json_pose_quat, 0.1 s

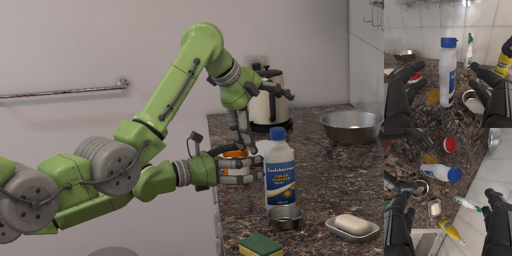R 771 -76 244, 62 8 -78, 77 9 63, 126, tips 18 -74 147, 18 74 147, -18 74 147, -18 -74 147. L 767 -13 136, 97 -23 0, -23 -97 0, 79, tips 18 46 147, 18 -48 147, -18 -48 147, -18 48 147. Camera -23 -1156 646, 47 83 -29, 86 -51 -8
{"right": {"position": [0.771, -0.076, 0.244], "rotation": [0.221, 0.625, 0.706, 0.250], "gripper": 0.126, "thumb": [0.018, -0.074, 0.147], "index": [0.018, 0.074, 0.147], "middle": [-0.018, 0.074, 0.147], "ring": [-0.018, -0.074, 0.147]}, "left": {"position": [0.767, -0.013, 0.136], "rotation": [0.079, 0.701, -0.082, 0.704], "gripper": 0.079, "thumb": [0.018, 0.046, 0.147], "index": [0.018, -0.048, 0.147], "middle": [-0.018, -0.048, 0.147], "ring": [-0.018, 0.048, 0.147]}}

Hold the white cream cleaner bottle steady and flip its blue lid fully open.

{"right": {"position": [0.772, -0.076, 0.243]}, "left": {"position": [0.807, -0.022, 0.134], "rotation": [0.081, 0.704, -0.080, 0.701], "gripper": 0.075, "index": [0.018, -0.045, 0.147], "middle": [-0.018, -0.045, 0.147], "ring": [-0.018, 0.045, 0.147]}}
